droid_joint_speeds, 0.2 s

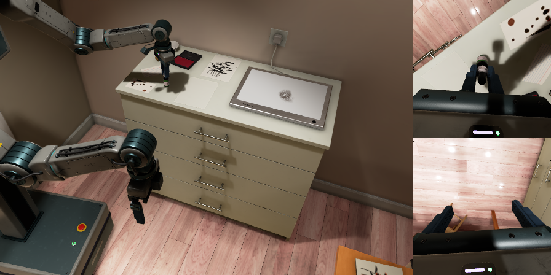R joints 48 0 68 0 -116 0, 725 -239 1084, 0 0 -100, 0 100 0, 110. L joints 19 34 86 33 -105 39, 556 496 968, 0 0 -100, -66 75 0, 19. Torso joints 915. Camera 968 -726 1865, -12 69 -71, 98 19 2

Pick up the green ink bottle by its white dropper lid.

[0.00, 0.00, 0.00, 0.00, 0.00, 0.00, 0.00, 0.02, 0.02, 0.05, 0.03, -0.06, 0.03, 1.00, 0.000]
